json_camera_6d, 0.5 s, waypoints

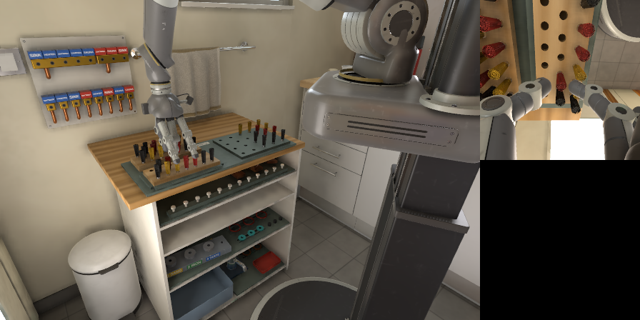R -228 -41 912, 2 91 41, 61 32 -73, 23, tips 0 -24 176, 30 115 165, 0 22 179, -30 116 164. Base. Camera 485, 1 -89 -45
{"arm": {"position": [-0.228, -0.041, 0.912], "rotation": [0.792, -0.268, 0.548, 0.610, 0.316, -0.727], "gripper": 0.023, "thumb": [0.000, -0.024, 0.176], "index": [0.030, 0.115, 0.165], "middle": [0.000, 0.022, 0.179], "ring": [-0.030, 0.116, 0.164]}, "base": [0.000, 0.000, 0.000]}

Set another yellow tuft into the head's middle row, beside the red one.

{"arm": {"position": [-0.125, -0.116, 1.042], "rotation": [0.706, -0.314, 0.634, 0.707, 0.271, -0.653], "gripper": 0.026, "thumb": [0.000, -0.026, 0.176], "index": [0.030, 0.124, 0.157], "middle": [0.000, 0.023, 0.178], "ring": [-0.030, 0.125, 0.157]}, "base": [0.000, 0.000, -0.001]}
